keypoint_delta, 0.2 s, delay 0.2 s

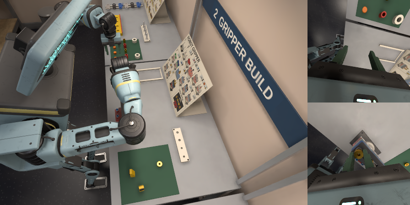R -130 805 617, 0 100 0, 94 0 -34, 26. L -226 801 938, 1 100 0, 98 -1 18, 64. Base. Camera 971, 2 82 57, 100 -3 0

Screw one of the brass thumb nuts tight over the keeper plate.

R501506500523500491476500508 L500500500 B500500500
